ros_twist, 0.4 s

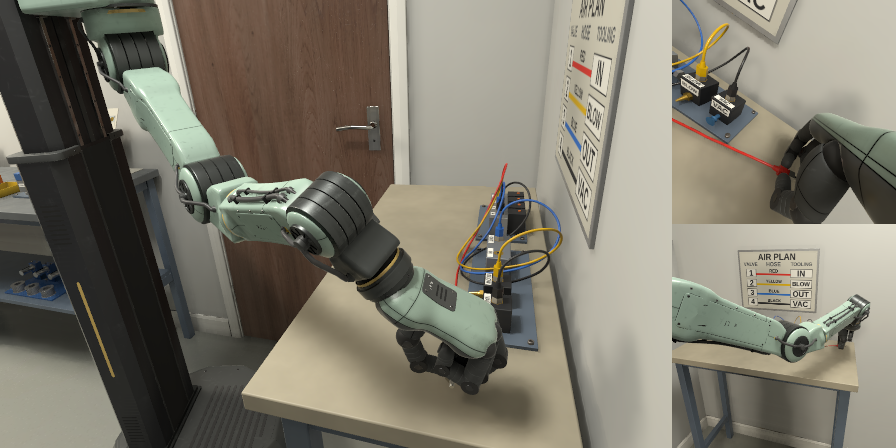R 655 -522 22, 3 9 -100, 97 -25 0, 2, tips 22 40 128, 25 68 131, 8 54 76, -14 51 68. Camera 574 -934 411, -10 91 -39, 99 7 -9

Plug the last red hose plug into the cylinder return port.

twist: {linear: {x: 0.006, y: 0.011, z: 0.049}, angular: {x: 0.04, y: -0.13, z: -0.07}}
gripper: {position: 0.001}
thumb: {thumb_x: 0.003, thumb_y: 0.022, thumb_z: -0.011}
index: {index_x: 0.003, index_y: -0.019, index_z: -0.013}
middle: {middle_x: 0.000, middle_y: 0.000, middle_z: 0.000}
ring: {ring_x: 0.000, ring_y: -0.003, ring_z: 0.002}
